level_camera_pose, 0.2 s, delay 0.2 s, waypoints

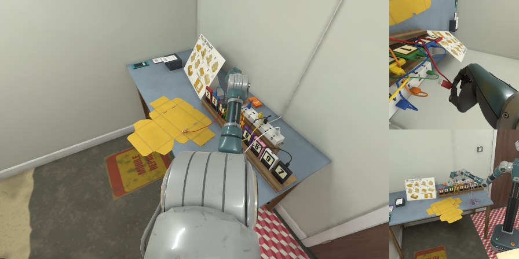R 225 510 743, 68 53 50, -59 1 81, 0, tips 17 37 106, 20 51 108, 7 44 66, -10 41 59, -21 41 54. Base. Head -80 49. Camera 1590, 0 76 66, 100 0 0
R556628436568553550441501581000t500500500i500500500m500500500r500500500l500500500 B500500500 E500500

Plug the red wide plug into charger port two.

R563631442572548550443500582000t502515491i502486490m500499500r500501498l500500499
